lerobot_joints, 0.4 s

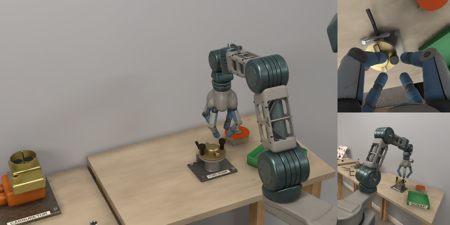R joints 4 22 17 93 0 70 147, 592 -179 152, 0 0 -100, -99 -14 0, 44, tips 0 -31 157, 31 0 158, 0 31 158, -31 0 158. Torso joints 590. Base. Camera -461 1125 1142, 62 -62 -48, -72 -69 -4
{"j1.pos": 3.7, "j2.pos": 21.7, "j3.pos": 17.1, "j4.pos": 93.1, "j5.pos": -0.4, "j6.pos": 69.5, "j7.pos": 146.6, "grip.pos": 27, "thumb_x.pos": 0.0, "thumb_y.pos": -31.3, "thumb_z.pos": 157.4, "index_x.pos": 31.1, "index_y.pos": 0.0, "index_z.pos": 157.5, "middle_x.pos": 0.0, "middle_y.pos": 31.2, "middle_z.pos": 157.5, "ring_x.pos": -31.2, "ring_y.pos": 0.0, "ring_z.pos": 157.5, "t1.pos": 590.5, "forward.pos": 0.0, "left.pos": 0.0, "turn_left.pos": 0.0}

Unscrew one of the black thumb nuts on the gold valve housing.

{"j1.pos": 3.2, "j2.pos": 22.4, "j3.pos": 19.1, "j4.pos": 96.4, "j5.pos": -0.3, "j6.pos": 64.2, "j7.pos": 146.4, "grip.pos": 28, "thumb_x.pos": 0.0, "thumb_y.pos": -31.3, "thumb_z.pos": 157.5, "index_x.pos": 31.6, "index_y.pos": 0.0, "index_z.pos": 157.7, "middle_x.pos": 0.0, "middle_y.pos": 31.6, "middle_z.pos": 157.6, "ring_x.pos": -31.6, "ring_y.pos": 0.0, "ring_z.pos": 157.6, "t1.pos": 590.5, "forward.pos": 0.1, "left.pos": 0.0, "turn_left.pos": 0.0}
